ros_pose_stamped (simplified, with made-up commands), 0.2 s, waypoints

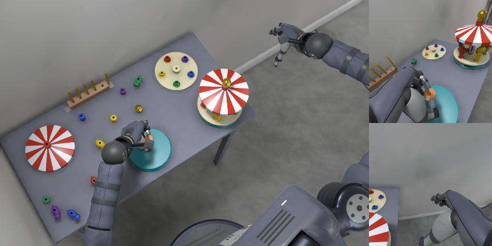R 593 -421 1077, 13 27 -96, 90 -44 0, 96, tips 15 -12 123, 21 106 124, 4 106 125, -13 107 122, -28 104 102. L 532 69 925, -21 -37 -90, -91 41 4, 13, tips 17 -26 107, 18 -65 108, 6 -45 66, -10 -42 59, -22 -40 53. Base. Camera 124 202 2216, 30 -19 -94, -45 -89 4
right_pose: {position: {x: 0.5930, y: -0.4209, z: 1.0768}, orientation: {x: -0.838, y: -0.525, z: -0.127, w: 0.079}}
right_gripper: {position: 0.0960}
right_thumb: {thumb_x: 0.0150, thumb_y: -0.0121, thumb_z: 0.1231}
right_index: {index_x: 0.0211, index_y: 0.1057, index_z: 0.1242}
right_middle: {middle_x: 0.0039, middle_y: 0.1063, middle_z: 0.1253}
right_ring: {ring_x: -0.0125, ring_y: 0.1067, ring_z: 0.1216}
right_little: {little_x: -0.0282, little_y: 0.1044, little_z: 0.1022}
left_pose: {position: {x: 0.5318, y: 0.0694, z: 0.9248}, orientation: {x: 0.535, y: -0.816, z: 0.102, w: 0.195}}
left_gripper: {position: 0.0132}
left_thumb: {thumb_x: 0.0170, thumb_y: -0.0264, thumb_z: 0.1068}
left_index: {index_x: 0.0176, index_y: -0.0647, index_z: 0.1081}
left_middle: {middle_x: 0.0062, middle_y: -0.0446, middle_z: 0.0659}
left_ring: {ring_x: -0.0099, ring_y: -0.0416, ring_z: 0.0587}
left_little: {little_x: -0.0219, little_y: -0.0404, little_z: 0.0534}
base: {forward: 0.0000, left: 0.0000, turn_left: 0.000}

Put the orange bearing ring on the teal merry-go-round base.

right_pose: {position: {x: 0.5931, y: -0.4208, z: 1.0768}, orientation: {x: -0.838, y: -0.525, z: -0.127, w: 0.079}}
right_thumb: {thumb_x: 0.0149, thumb_y: -0.0120, thumb_z: 0.1231}
right_ring: {ring_x: -0.0126, ring_y: 0.1067, ring_z: 0.1216}
left_pose: {position: {x: 0.5319, y: 0.0694, z: 0.8884}, orientation: {x: 0.536, y: -0.815, z: 0.102, w: 0.193}}
left_gripper: {position: 0.0095}
left_thumb: {thumb_x: 0.0165, thumb_y: -0.0279, thumb_z: 0.1049}
left_index: {index_x: 0.0184, index_y: -0.0600, index_z: 0.1062}
left_middle: {middle_x: 0.0062, middle_y: -0.0445, middle_z: 0.0659}
left_ring: {ring_x: -0.0100, ring_y: -0.0417, ring_z: 0.0579}
left_little: {little_x: -0.0211, little_y: -0.0406, little_z: 0.0527}
